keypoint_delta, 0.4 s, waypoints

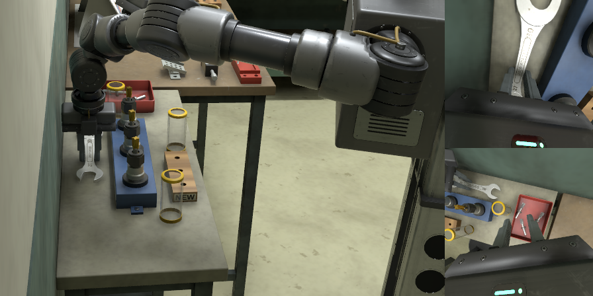R -200 608 1621, -34 90 -25, -59 0 80, 34. L -236 772 1346, -1 100 7, 99 0 17, 21. Base. Camera 786, 3 48 88, 100 -7 0

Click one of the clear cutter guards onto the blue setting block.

R500500500 L500500500523500504478500496 B500500500
